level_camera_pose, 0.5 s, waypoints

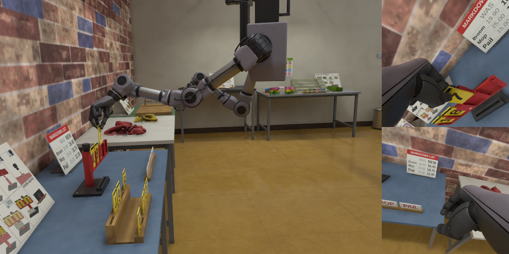R -74 287 1915, -8 93 -36, -97 1 23, 20, tips 15 29 125, 22 64 125, 5 64 125, -11 40 66, -27 38 59. L -416 276 1391, -4 94 -34, 100 6 6, 0, tips 14 -38 125, 21 -51 126, 5 -53 124, -12 -43 56, -28 -40 51. Base. Camera 551, -1 21 98, 100 3 0
R481572729492593464403501523020t500500500i500500500m500500500r500500500l500500500 L396569598496594466600506506000t500500500i500500500m500500500r500500500l500500500 B500500500

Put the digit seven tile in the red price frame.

Rt501500500r500499500 L396571598496594466600506505000t503480493i499509497m500506497l500501501
